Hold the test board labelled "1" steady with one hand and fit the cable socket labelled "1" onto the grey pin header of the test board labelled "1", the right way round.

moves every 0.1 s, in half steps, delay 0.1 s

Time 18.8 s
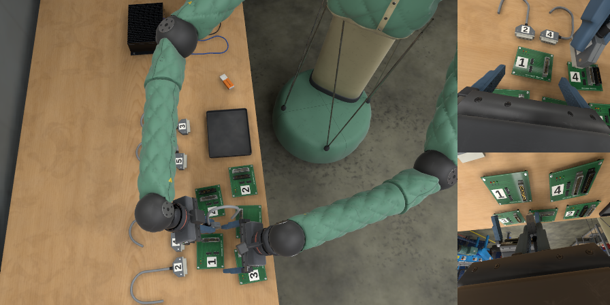C568 R484755293554584499490507599012e464709423 L492770281429571498497500600110e647748333

R498546477509512508500
R500538490505506504500 L503496503
R501524498502502504500
R502510501
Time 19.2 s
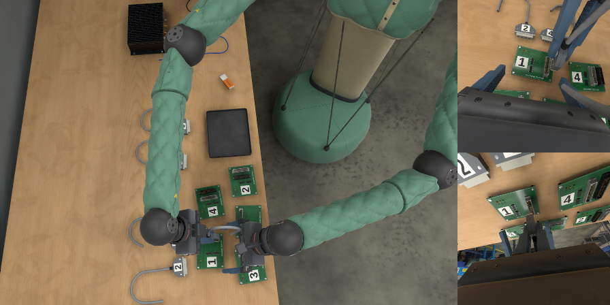C568 R483764289550586501498500600012e470709416 L491771281429571498497500600110e646749333

L502496501
hold
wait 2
R504508501 L489512501
R504520501501500498500 L477528502500502500500
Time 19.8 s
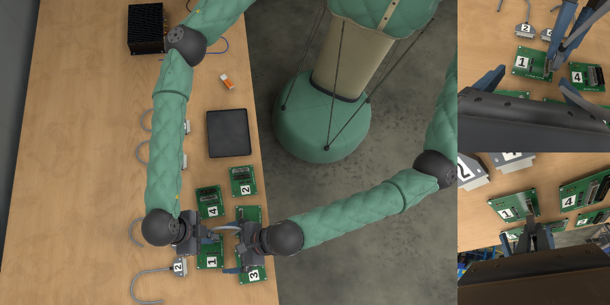C568 R483765289550587501498500600012e470710416 L491771281429571498497500600110e646749333

R504522501 L482530503
R504514501 L493522502
R503506503 L500512503
hold
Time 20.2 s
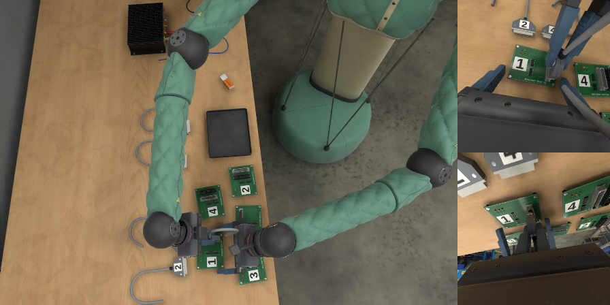C568 R483770289550586502498500600012e472712415 L488777281430571499498500600110e642750335

hold
L503496500500500500475
hold
hold
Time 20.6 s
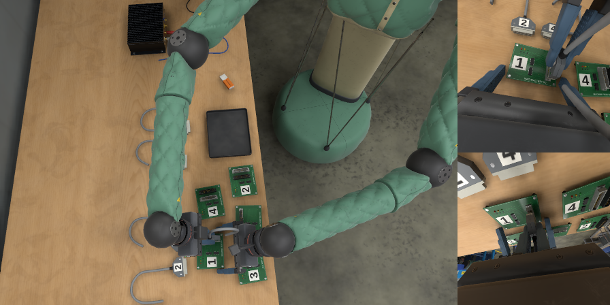C568 R483770289550586501498500600012e472712415 L488778282430571499498500600110e642750335

hold
hold
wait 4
R500498503499500502500
hold
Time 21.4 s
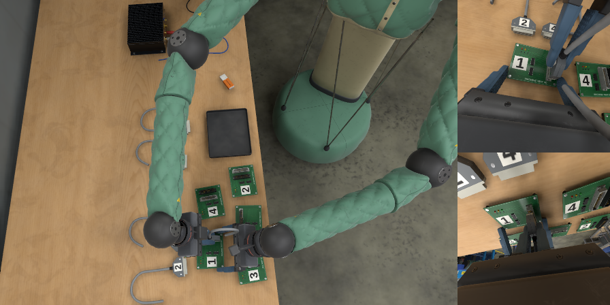C568 R483771289550586501498500600012e472712415 L488778281430571499498500600099e642750335

hold
R503498503
hold
R503500503
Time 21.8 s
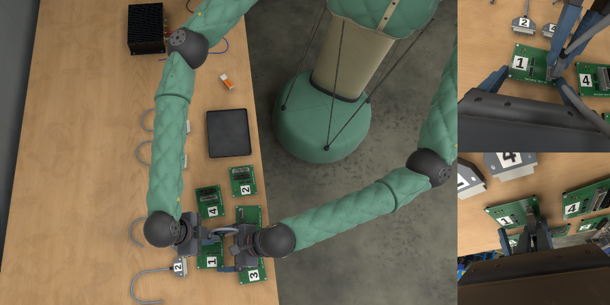C568 R483771289550587501498500600012e471712415 L488778281430571499498500600099e642750335

hold
R503500503
R502502501
hold
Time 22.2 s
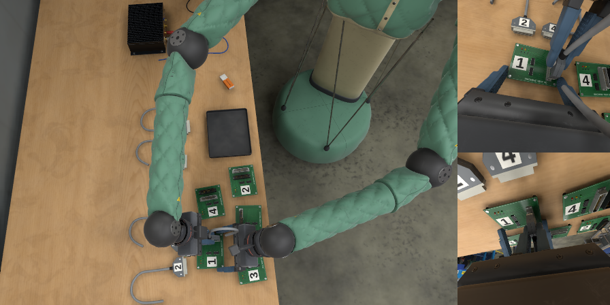C568 R483771289550587501498500600012e471712415 L488778281430571499498500600099e642750335

R503496503
hold
hold
hold
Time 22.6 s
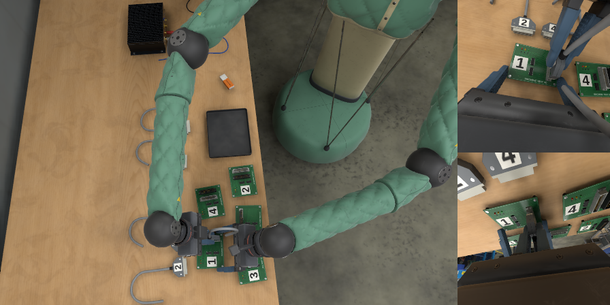C568 R483771289550587501498500600012e471712415 L488778282430571499498500600099e642750335

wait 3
R504498501
R504502501
R504506501
R503510503
R503514503
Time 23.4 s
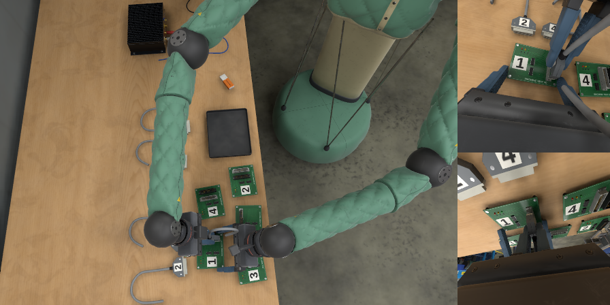C568 R483772289550587501498500600012e472712415 L488778281430571499498500600099e642750335

R504514501
R504516501
R504520501
R504520501
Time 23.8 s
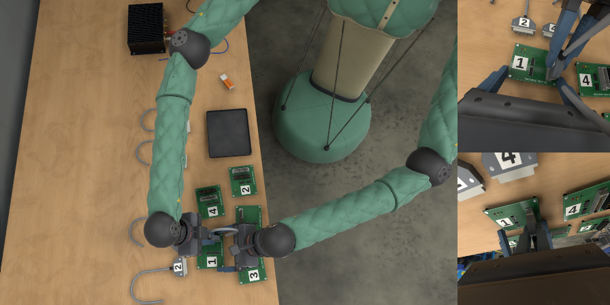C568 R483772289550586501498500600012e472713414 L488778281430571499498500600099e642750335

R506522502499502502500
R506524502
R506526502
R506528502
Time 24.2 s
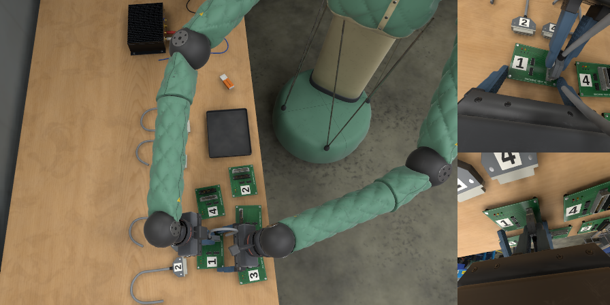C568 R483772289550586501498501600012e473713414 L488778281430571499498500600099e641750335

R506530502
R506528502
R506530502
R502498501500500500500 L502498501
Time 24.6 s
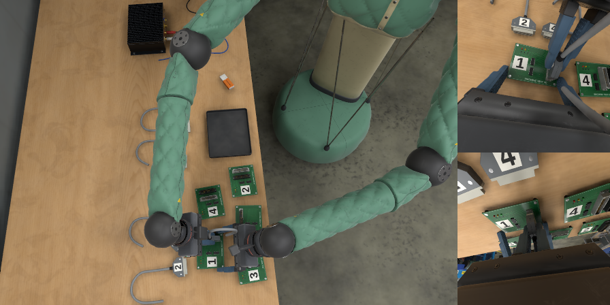C568 R483773289550586501498500600012e473713414 L488778281430571499498500600099e641750335

R503498503
hold
R505498504
hold
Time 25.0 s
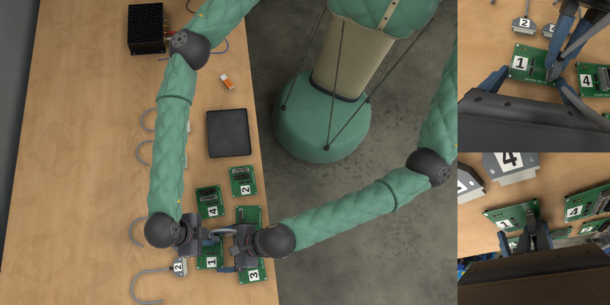C568 R483773289550587501498500600012e472713415 L487778281430571499498500600099e642750335

hold
R505496504
hold
R504494501
R504494501499500502500
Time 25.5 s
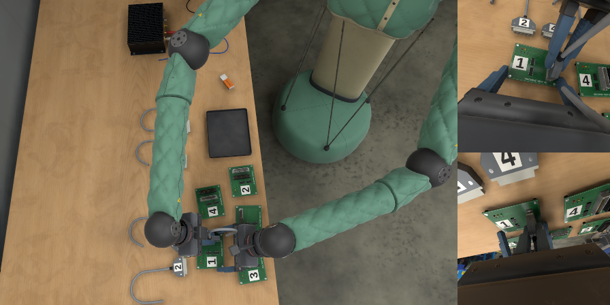C568 R483773289550587501498500600012e472713415 L488778281430571499498500600099e642750335

hold
hold
R503494503500500500522
hold
hold
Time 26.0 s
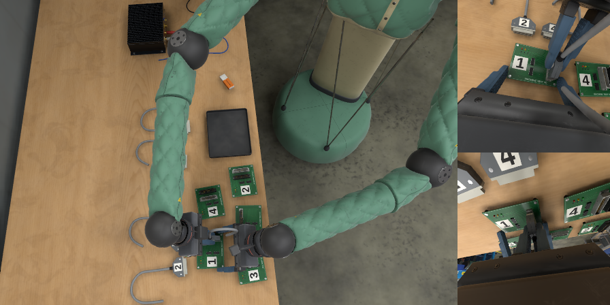C568 R483773289550587501498501600012e472713415 L488778282429571499498500600099e642750335

hold
R500494500
R492480501
R483460502 L503498500500500500511
